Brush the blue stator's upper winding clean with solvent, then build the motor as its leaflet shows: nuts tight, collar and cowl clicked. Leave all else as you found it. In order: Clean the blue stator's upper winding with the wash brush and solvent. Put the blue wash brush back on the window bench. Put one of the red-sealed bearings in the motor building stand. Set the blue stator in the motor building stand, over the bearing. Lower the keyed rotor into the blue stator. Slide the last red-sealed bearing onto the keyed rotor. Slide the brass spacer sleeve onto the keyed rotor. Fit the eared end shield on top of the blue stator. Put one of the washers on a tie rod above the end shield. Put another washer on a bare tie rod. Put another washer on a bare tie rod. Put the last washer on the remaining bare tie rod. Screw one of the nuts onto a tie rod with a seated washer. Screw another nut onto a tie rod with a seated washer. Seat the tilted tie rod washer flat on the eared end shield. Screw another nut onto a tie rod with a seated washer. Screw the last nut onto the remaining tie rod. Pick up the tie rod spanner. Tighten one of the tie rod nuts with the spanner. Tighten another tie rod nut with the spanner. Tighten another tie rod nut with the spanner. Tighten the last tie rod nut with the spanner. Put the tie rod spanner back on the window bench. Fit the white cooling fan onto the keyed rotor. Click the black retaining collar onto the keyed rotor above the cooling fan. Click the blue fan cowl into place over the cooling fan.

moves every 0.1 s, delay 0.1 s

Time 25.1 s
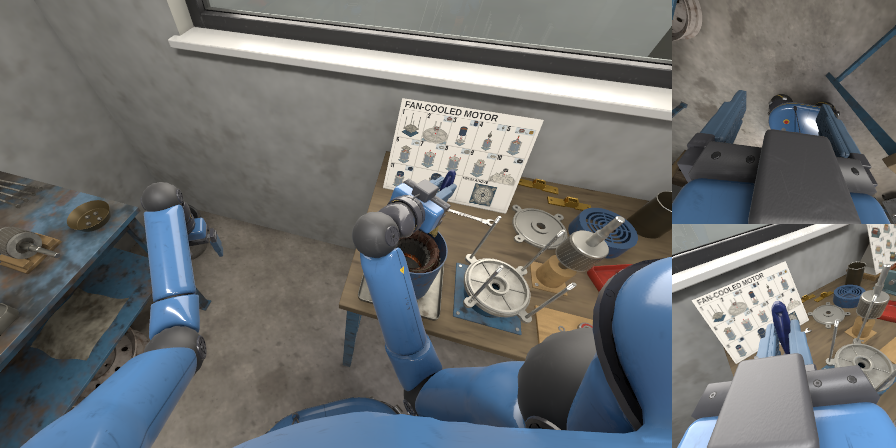C552 R558609354572520567568500427018e543652264 L407676353500600500598500521094e429636279 E487553

hold
hold
hold
hold
R503504501
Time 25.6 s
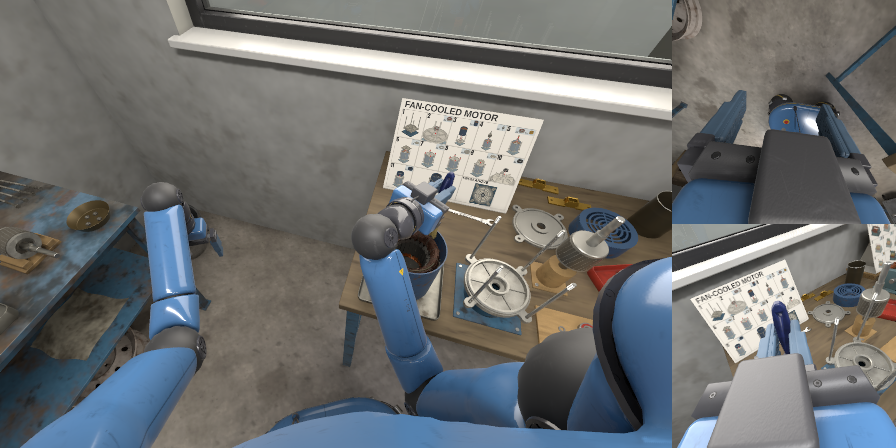C553 R558610354572521567568500427018e543652263 L407676353500600500598500521094e429636279 E487553

R506509502
R505511502500501500500
R503510501
R501508500
R500505500
